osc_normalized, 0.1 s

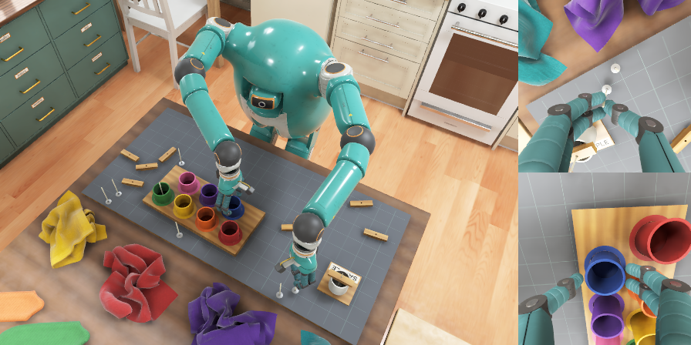R 527 119 81, -1 1 -100, 100 -1 -1, 57, tips 0 -38 146, 12 36 147, -12 36 147. L 657 422 102, 10 4 -99, -50 -86 -8, 0, tips 0 6 145, 12 -7 146, -12 -5 146. Base. Camera 1129 570 1207, -52 -31 -79, -51 86 1

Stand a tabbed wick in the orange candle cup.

[-0.020, -0.078, 0.055, 0.003, -0.007, 0.001, -0.01, 0.000, 0.026, 0.000, 0.000, -0.028, 0.000, 0.000, -0.026, 0.000, -0.018, -0.123, 0.049, 0.000, 0.000, 0.000, 1.00, 0.000, 0.000, 0.000, 0.000, 0.000, 0.000, 0.000, 0.000, 0.000, 0.000, 0.000, 0.000]
